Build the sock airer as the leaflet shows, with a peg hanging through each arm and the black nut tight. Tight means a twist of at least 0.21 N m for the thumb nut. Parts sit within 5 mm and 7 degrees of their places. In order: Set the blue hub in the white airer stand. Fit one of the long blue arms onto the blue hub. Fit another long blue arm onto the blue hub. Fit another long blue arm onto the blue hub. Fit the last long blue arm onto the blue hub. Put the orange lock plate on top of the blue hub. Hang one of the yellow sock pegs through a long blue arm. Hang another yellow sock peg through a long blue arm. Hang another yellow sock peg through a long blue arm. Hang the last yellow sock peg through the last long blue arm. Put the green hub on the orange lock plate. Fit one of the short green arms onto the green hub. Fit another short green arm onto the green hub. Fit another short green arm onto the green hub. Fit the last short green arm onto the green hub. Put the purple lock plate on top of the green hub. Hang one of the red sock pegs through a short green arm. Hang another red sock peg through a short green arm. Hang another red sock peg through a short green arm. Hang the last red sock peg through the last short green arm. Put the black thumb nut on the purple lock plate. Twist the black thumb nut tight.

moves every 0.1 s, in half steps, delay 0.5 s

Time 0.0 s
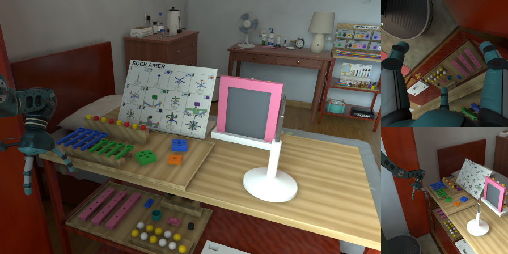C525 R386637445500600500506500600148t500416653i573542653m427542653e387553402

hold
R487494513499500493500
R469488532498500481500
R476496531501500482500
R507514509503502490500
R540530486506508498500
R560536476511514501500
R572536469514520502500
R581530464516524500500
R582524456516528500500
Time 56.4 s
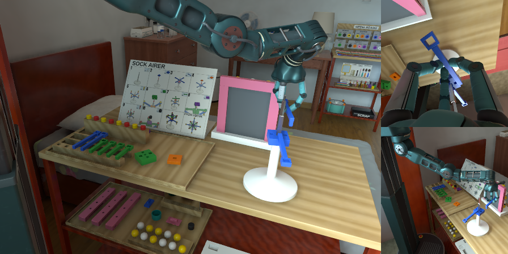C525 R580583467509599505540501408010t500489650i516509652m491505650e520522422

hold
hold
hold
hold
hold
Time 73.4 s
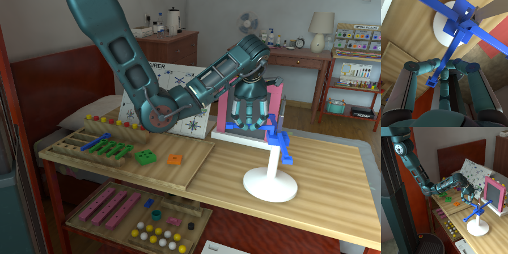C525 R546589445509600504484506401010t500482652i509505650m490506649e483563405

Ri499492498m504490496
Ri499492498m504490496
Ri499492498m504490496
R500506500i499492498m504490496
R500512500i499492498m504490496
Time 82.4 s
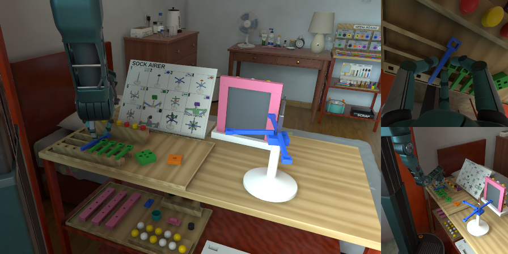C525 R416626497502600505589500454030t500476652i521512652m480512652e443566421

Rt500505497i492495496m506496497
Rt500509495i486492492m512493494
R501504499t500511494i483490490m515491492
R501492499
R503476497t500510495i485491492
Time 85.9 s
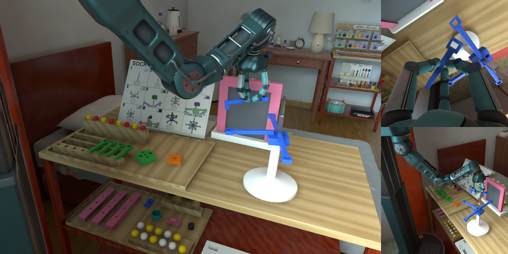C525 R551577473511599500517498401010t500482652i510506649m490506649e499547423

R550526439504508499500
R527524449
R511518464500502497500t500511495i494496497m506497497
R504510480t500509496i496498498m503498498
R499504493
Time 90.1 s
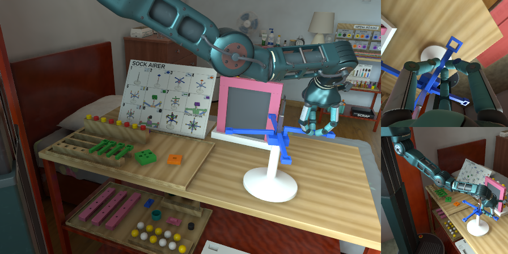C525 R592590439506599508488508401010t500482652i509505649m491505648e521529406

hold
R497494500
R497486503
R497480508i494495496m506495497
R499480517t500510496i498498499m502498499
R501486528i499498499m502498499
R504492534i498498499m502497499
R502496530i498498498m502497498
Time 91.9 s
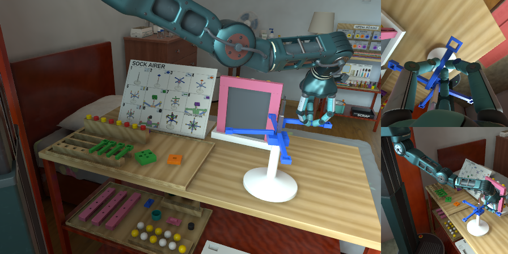C525 R592586447506600508488508401010t500481653i509505649m490506649e522526410

R497502484499502499500i498497499m502496498
R496504471499502496500i499497499m502496498
R496504469500502494500t500511495i499497498m502496498
R496504471502502496500i499497498m502496498
R498504483500502497500i499497499m502496498
R499504493i499497499m502496498
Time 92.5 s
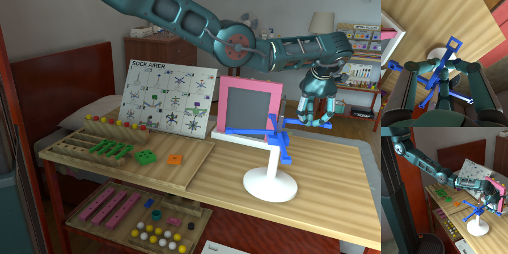C525 R592586447506600508488508401010t500481653i509505649m490506649e522526410

R500506500i499497499m502496498
R500510500i499497499m502496498
R500506497i499497499m502496498
R501502492i499497499m502496498
R499500490i499497499m502496498
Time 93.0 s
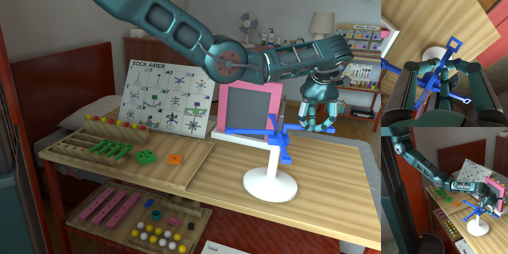C525 R591587440510599508486509401010t500482652i509505649m490506649e518533406

R499502493i499497499m502496498
R502502496i499497499m502496498
Ri499497499m501496499
R504500502i499497499m501496499
R502500506i499497499m501496499
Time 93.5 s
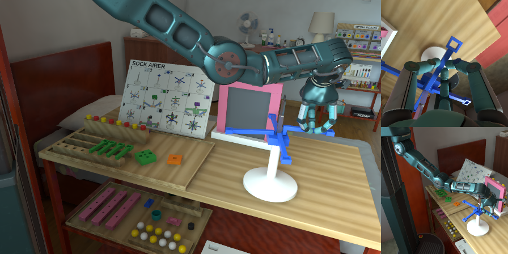C525 R591588439510599507486509401010t500482652i509505649m490506649e518534406

R502500509i499497499m502495498
R501502507i499497499m502495498
R500500503i499497499m502495498
R497502497i499497499m502495498
R496506496i499497499m502495498
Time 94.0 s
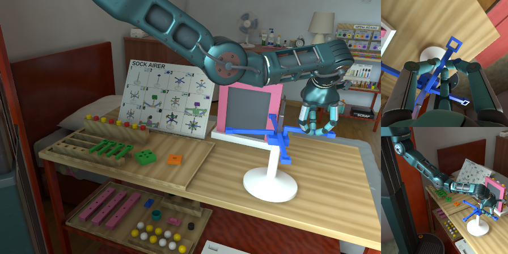C525 R592589438510599507486509401010t500482652i509505649m490506649e518533405

R497508497i499497499m502495498
Ri499497499m501495498
Ri499497499m501495498
Ri499497499m501495498
Ri499497500m501495499
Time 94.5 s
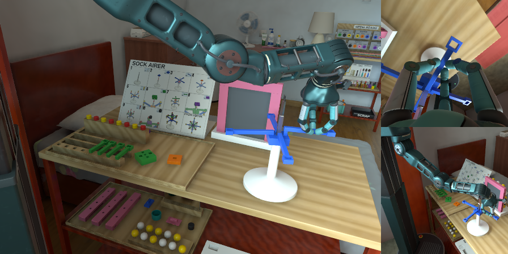C525 R592589439510599507486509401010t500482652i509505649m490506649e519533406

R499502501i499497500m501495499
R500508500i499497499m501495498
R499512499i499497499m501495498
R499510499i499497499m501495498
R499508499i499497499m501495499
Ri499497499m501495499
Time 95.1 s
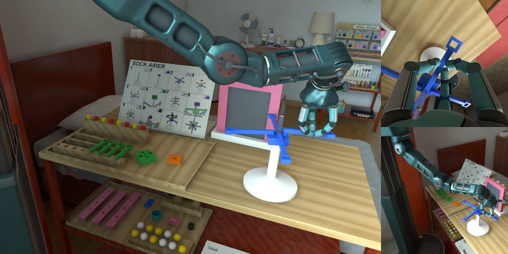C525 R592590439510599507486509401010t500482652i509505649m490506649e518534406

R499502501t500512494i499497498m502495498
R499500501t500511495i499497499m501495498
Ri499497499m501495498
Rt500509496i499498499m501496498
Rt500503499i500499500m501499500
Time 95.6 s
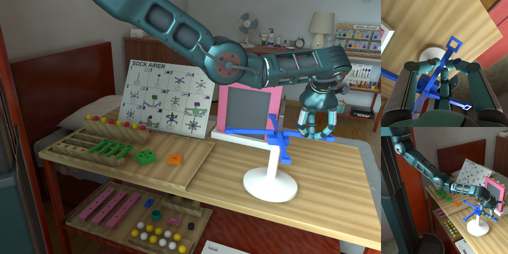C525 R592592439510599507486509401010t500482652i509505650m490506649e518534405

Rt500499500i501500500m499500500
Rt500499500i501501500m499501500
Rt500499499i502501500m498501500
Rt500498499i503502500m497502500
Rt500497499i504502500m496502500
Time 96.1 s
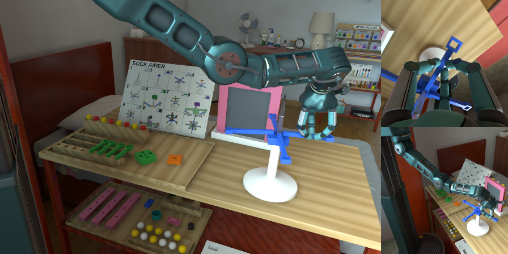C525 R592593439510599507486509401010t500482652i509505649m490506649e518534405

Rt500497500
R500496500t500499501i505503502m496502502
R500482500i505503503m495503503
R500464500i505503502m495503503
R500436506501496499500m496502502
R495412515501490499500i502501501
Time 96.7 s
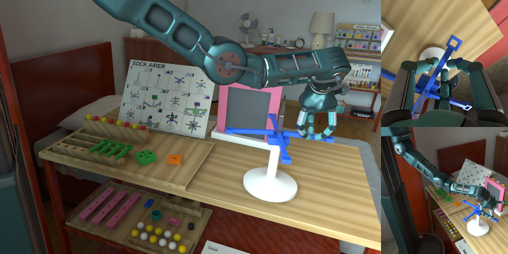C525 R591593439510599507486509401017t500477652i512507649m487507649e518534406

R485406535500482500500i502501501
R474414552500474500500m499501500
R460434567501468499500
R450456573500464497500
R439484576500464497500
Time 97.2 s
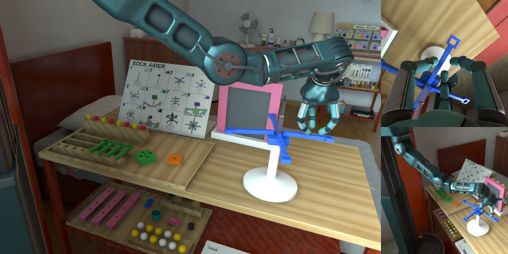C525 R591585439510599508487509401028t500476653i519511652m481511652e518534406

R433508572501464499500
R428528564503462497500
R427540554502462496500
R426550547502462496500
R427556541503464497500
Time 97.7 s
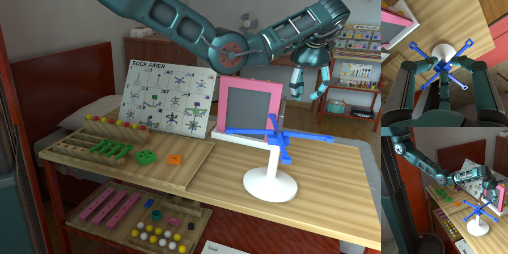C525 R583565454510599511512510401030t500476653i520512653m480512652e519530413

R426562531504464496500
R426564525503464495500
R428566521503462495500
R430568517503462495500
R430570511504464496500
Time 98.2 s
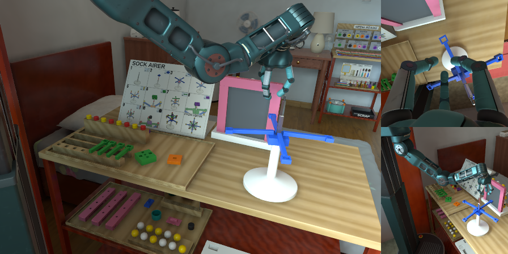C525 R564572470509598515546509411030t500476653i521512653m480512652e510539420

R429570507504464496500
R429568504505464493500
R429568501505464493500
R429568499505464493500
R429568496505464493500
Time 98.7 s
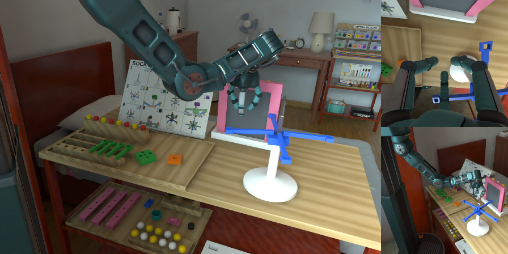C525 R545590477508597521573509432030t500476653i521512653m480512652e497550421

R427566493506464492500
R427564490506466492500
R427562487505470493500
R431556486504476496500
R441546485503486497500
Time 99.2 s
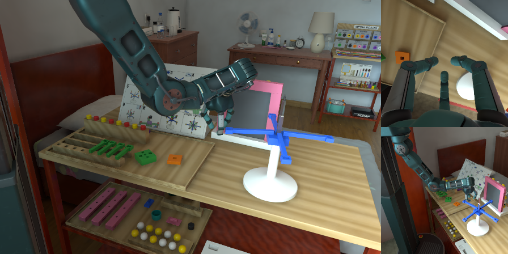C525 R525608478506596528592506461031t500476653i521512653m480512652e484559418

R454532487501494499500
R469520492
R483510496500498500500
R493504498
R499502499
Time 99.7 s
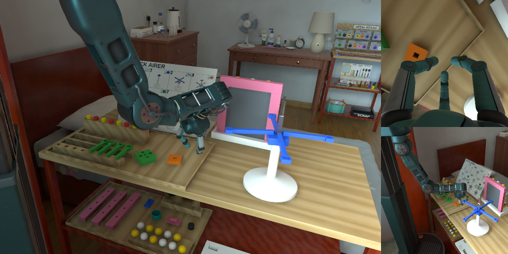C525 R506625476503594534599501489031t500476653i521512653m480512652e472565412

hold
hold
hold
Rt500494500i496498501m504498501
Rt500488503
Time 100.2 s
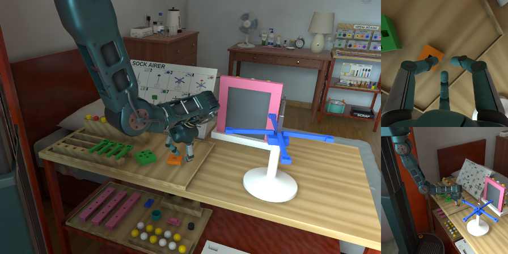C525 R498630474502594535600500493031t500476653i521512653m480512652e466567409

Rt500488503
Rt500488502i496498501m504498501
Rt500488501i496498500m504498500
Rt500487501i495497500
Rt500487500i494497498m505497499
Rt500488499i495497498m505497499
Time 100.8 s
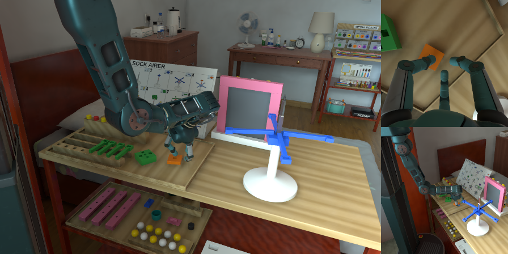C525 R498631474502594534600500493032t500468655i518510654m482510653e466567409

Rt500489499
Rt500489499i498499500
Rt500490498
Rt500492498
Rt500493498
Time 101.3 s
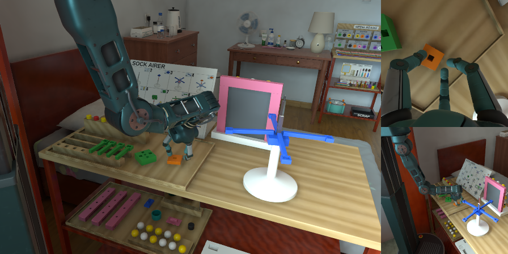C525 R498631474502594534600500493036t500448656i511507653m488507653e466567409

R497504500500504500500
R495508497500506500500t500498499
R495512497
R499514499
R500516500
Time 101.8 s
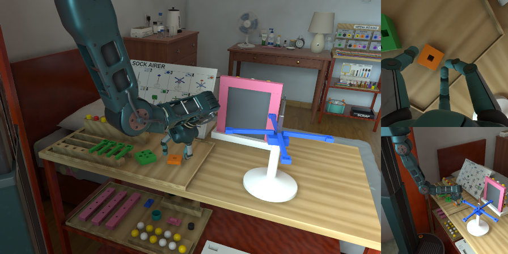C525 R498631474502594534600500493042t500432654i509505653m491505652e466567409

R500516500
R497512500
R496506501
hold
R497502500m500500501
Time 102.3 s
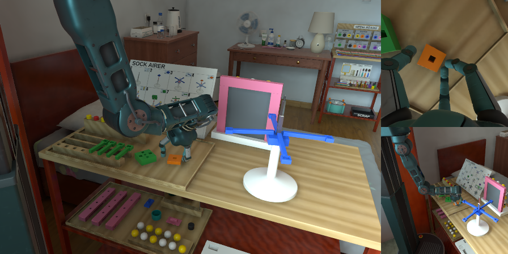C525 R497633474503594534600500490044t500430653i509505653m491505652e465568408

hold
Rm499501502
Rm497502502
Rt500514500i498499499
Rt500521502i498499500m500500501
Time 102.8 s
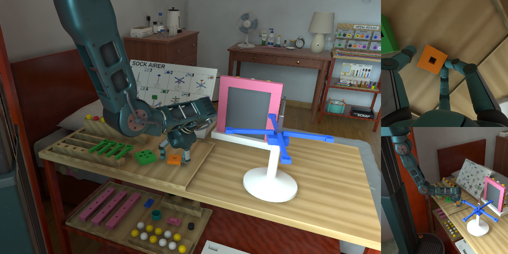C525 R497635474503594534600500490043t500430653i509505653m492505652e465568408

Rt500521501
Rt500521499
Rt500521498i498499499m501499500
Ri497498498
Ri496498497
hold
Ri495497496
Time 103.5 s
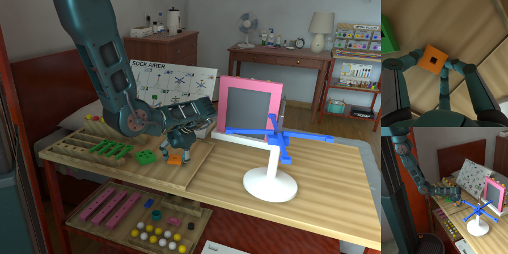C525 R497635474503594534600500490033t500444654i508505653m492504653e465568408

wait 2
R500484500499502501500
R501458499499504501500
R512418495497518503500i499499501
R525390486497534505500i498499501
R544382477495552507500i496498500m504498498
R559390467494562508500i494496498
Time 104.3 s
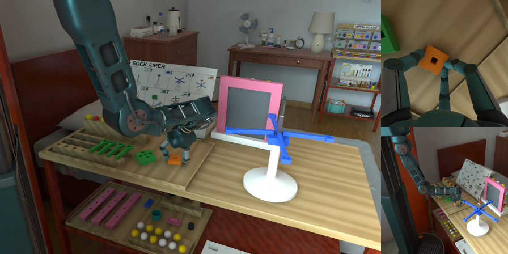C525 R497635474503594535600500490032t500446654i508505652m492505653e465568408

R573402459495568507500i491495496
R585412454497568505500i491495495
R588416452497568503500
R587416447497566500500
R582414448497566497500
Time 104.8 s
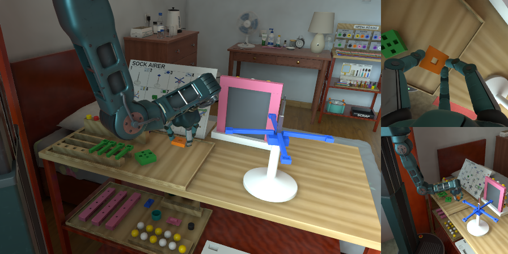C525 R502613471508595530594503467034t500447654i510506655m489506655e464568405

R578412450496564496500
R578410452498564494500
R578410455498562491500
R579418457498556491500
R576430459496546493500
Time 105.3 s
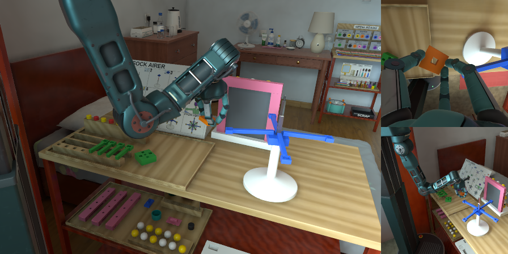C525 R524589458519596519557505418034t500447654i509505655m489506655e472566405

R567448467498532494500
R555466475499518496500
R536482484
R520490490499502499500
R507496496
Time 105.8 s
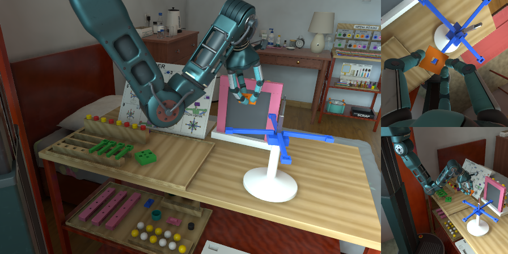C525 R545565444531595503504502400034t500447654i509505655m489506655e487560409

hold
R501500501
hold
hold
hold
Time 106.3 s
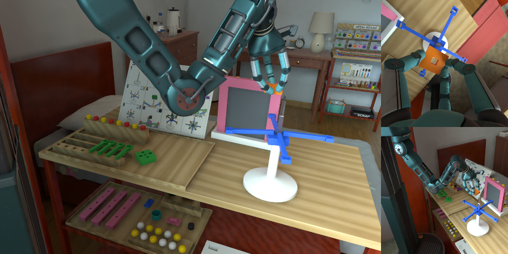C525 R558557438533594496487500401034t500447654i509505655m489506655e497554409

R517502501497498497500
R532504503493496495500
R537508502492496497500
R531510502493498498500
R520508501496498498500
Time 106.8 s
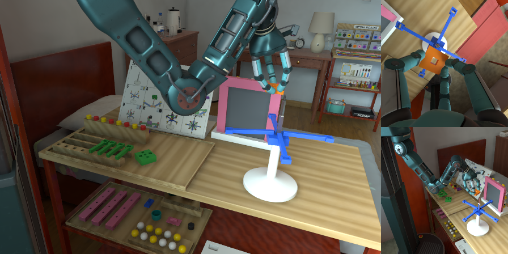C525 R559557438533594496487500401034t500447654i509505655m489506655e498553409

R508506501
R503516500
R500530500
R500532500499500499500
R500528500
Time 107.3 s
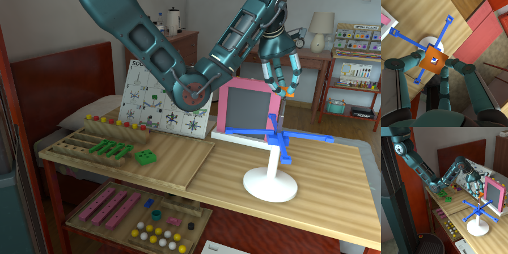C525 R567558438536593491489495401034t500447654i509505655m489506655e500551411

R500534500
R497542500
R497544500
R500538500
R500534500
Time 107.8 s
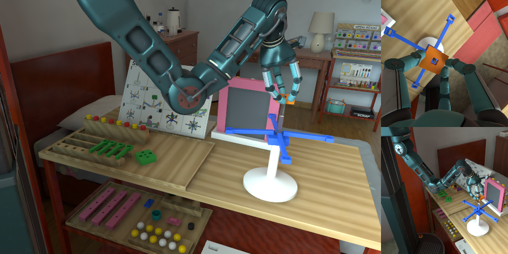C525 R567564438537593491490494401034t500447654i509505655m489506655e498553410

R500528500
R499516499
hold
hold
hold
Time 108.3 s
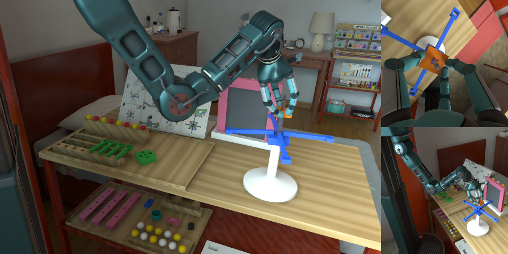C525 R567575438537593491490494401034t500447654i509505655m489506655e493557408

R499518501
R499538501
R499544501
R500536500
R500528500
R500518500
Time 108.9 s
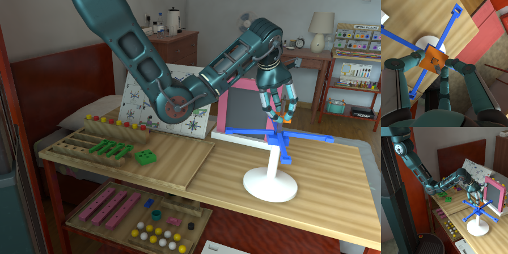C525 R567578438537593491490494401034t500447654i509505655m489506655e491558408

R500508500
hold
R500506500
hold
hold
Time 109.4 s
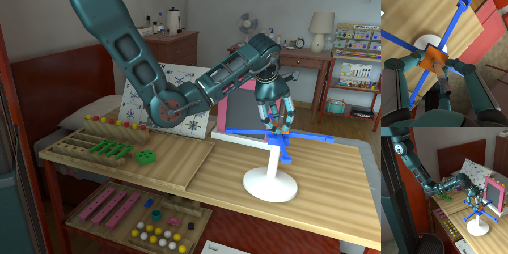C525 R567586438537593491490494401033t500447654i509505654m489506655e488560406

hold
hold
Rt500482498
hold
Rt500482498i494497497m503498499
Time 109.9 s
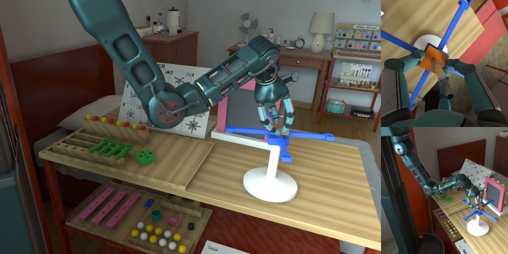C525 R567588438537592491490494401033t500447654i509505654m490506654e487560406

Rt500487498i498498499m500499500
Rt500494499i500499499m499499500
Rt500497500i500499499m499499500
Rt500500501i501499499m498499500
Ri501499500m498499501
Ri502499500m497500501
